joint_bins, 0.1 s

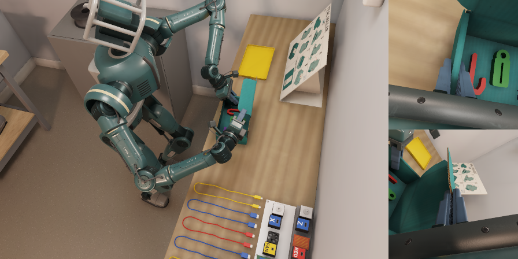R joints 50 33 -38 87 -56 55 -137, 544 -50 203, 14 99 -6, 27 2 96, 2. L joints 109 33 -127 123 -129 66 109, 470 140 38, 57 6 -82, 11 -99 0, 9. Torso joints 357. Base. Camera 702 -816 1198, -26 52 -81, 94 33 -9

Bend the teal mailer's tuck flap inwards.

121 119 138 120 130 135 86 0 128 128 128 128 128 128 128 1 128 128 128 128
